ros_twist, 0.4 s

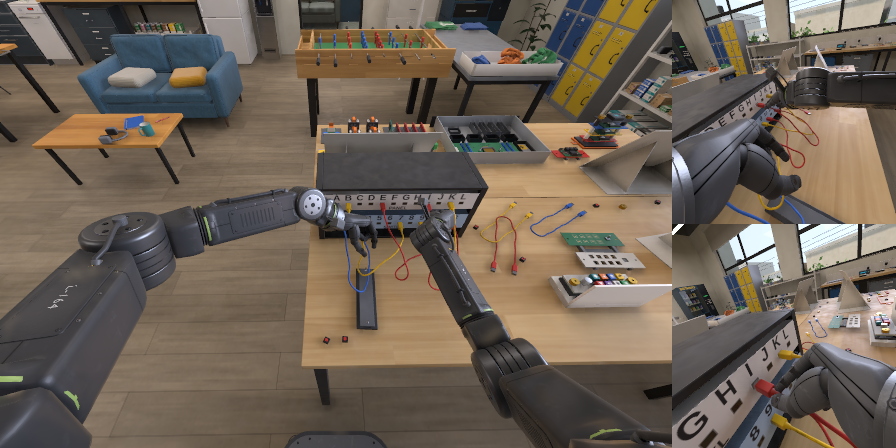R 681 -285 176, 80 15 -58, 19 -98 0, 0, tips 11 30 104, 14 45 106, 5 37 56, -8 33 51, -17 33 46. L 513 -80 226, -39 -37 -84, -69 73 0, 12, tips 13 -22 105, 13 -56 105, 6 -37 62, -8 -34 56, -18 -34 49. Base. Head 0 48. Camera 128 -1 743, 67 0 -74, 0 -100 0

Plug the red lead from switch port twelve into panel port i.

right_twist: {linear: {x: 0.026, y: 0.007, z: 0.001}, angular: {x: 0.00, y: 0.00, z: 0.00}}
right_gripper: {position: 0.000}
right_thumb: {thumb_x: 0.000, thumb_y: 0.000, thumb_z: 0.000}
right_index: {index_x: 0.000, index_y: 0.000, index_z: 0.000}
right_middle: {middle_x: -0.001, middle_y: 0.000, middle_z: -0.004}
right_ring: {ring_x: 0.000, ring_y: -0.001, ring_z: -0.007}
right_little: {little_x: -0.002, little_y: 0.003, little_z: -0.007}
left_twist: {linear: {x: -0.002, y: 0.000, z: 0.001}, angular: {x: 0.00, y: 0.00, z: 0.00}}
left_gripper: {position: 0.012}
left_thumb: {thumb_x: 0.000, thumb_y: 0.000, thumb_z: 0.000}
left_index: {index_x: 0.000, index_y: 0.000, index_z: 0.000}
left_middle: {middle_x: 0.000, middle_y: 0.000, middle_z: 0.000}
left_ring: {ring_x: 0.000, ring_y: 0.000, ring_z: 0.000}
left_little: {little_x: 0.000, little_y: 0.000, little_z: 0.000}
cmd_vel: {linear: {x: 0.000, y: 0.000}, angular: {z: 0.000}}
head: {pan: 0.00, tilt: 0.00}
